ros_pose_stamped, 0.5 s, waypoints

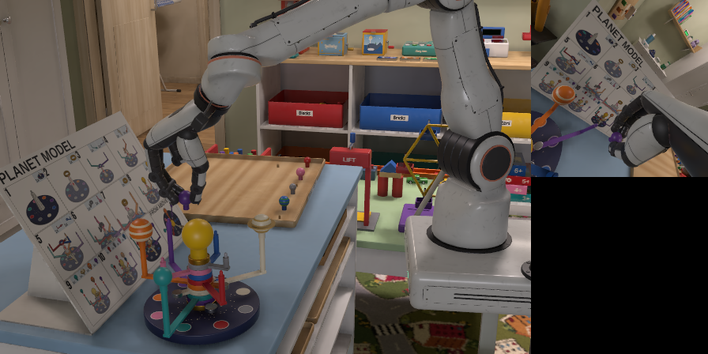R 609 199 157, -6 -21 -98, 97 -26 0, 18, tips 21 45 177, 34 84 178, 8 86 178, -15 61 80, -31 59 72. Base. Camera 268 1311 590, 16 -93 -33, -99 -16 -2
pose: {position: {x: 0.6086, y: 0.1985, z: 0.1565}, orientation: {x: 0.787, y: 0.607, z: -0.087, w: 0.064}}
gripper: {position: 0.0183}
thumb: {thumb_x: 0.0213, thumb_y: 0.0455, thumb_z: 0.1770}
index: {index_x: 0.0337, index_y: 0.0843, index_z: 0.1779}
middle: {middle_x: 0.0083, middle_y: 0.0858, middle_z: 0.1781}
ring: {ring_x: -0.0147, ring_y: 0.0612, ring_z: 0.0796}
little: {little_x: -0.0314, little_y: 0.0594, little_z: 0.0724}
base: {forward: 0.0000, left: 0.0000, turn_left: 0.000}

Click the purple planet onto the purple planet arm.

pose: {position: {x: 0.6290, y: 0.2459, z: 0.1673}, orientation: {x: 0.764, y: 0.638, z: -0.080, w: 0.064}}
gripper: {position: 0.0036}
thumb: {thumb_x: 0.0225, thumb_y: 0.0616, thumb_z: 0.1727}
index: {index_x: 0.0325, index_y: 0.0768, index_z: 0.1757}
middle: {middle_x: 0.0081, middle_y: 0.0776, middle_z: 0.1749}
ring: {ring_x: -0.0150, ring_y: 0.0617, ring_z: 0.0792}
little: {little_x: -0.0308, little_y: 0.0593, little_z: 0.0724}
